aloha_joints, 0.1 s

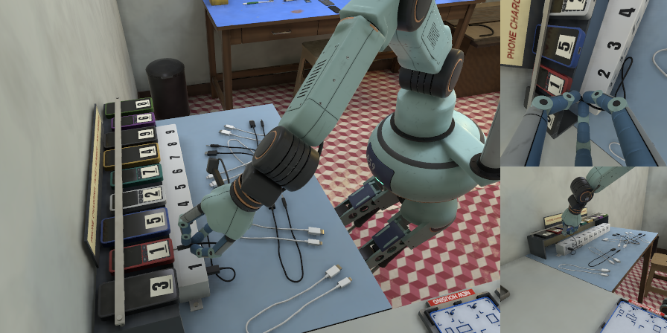R joints -35 36 77 129 -44 82, 609 297 118, 58 -16 -80, -77 20 -60, 5, tips 0 -14 146, 8 2 146, -8 4 147. Torso joints 203. Base. Camera 615 729 672, -18 -73 -66, -97 25 0
[-0.616, 0.629, 1.345, 2.245, -0.768, 1.428, 0.04, 0.000, -0.014, 0.146, 0.008, 0.002, 0.146, -0.008, 0.004, 0.147, 0.203, 0.000, 0.000, 0.000]

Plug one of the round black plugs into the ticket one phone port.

[-0.613, 0.639, 1.327, 2.252, -0.771, 1.416, 0.00, 0.000, -0.011, 0.147, -0.002, 0.005, 0.144, -0.001, 0.002, 0.143, 0.203, 0.000, 0.000, 0.000]
